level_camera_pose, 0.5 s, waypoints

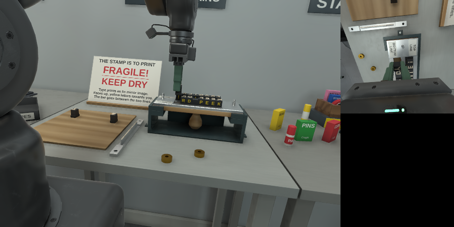R 28 113 621, 0 100 -1, 14 1 99, 18. Base. Camera 251, 2 31 95, 100 -6 0
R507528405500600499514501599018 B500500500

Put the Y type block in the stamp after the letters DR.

R507528405500600500513500599012
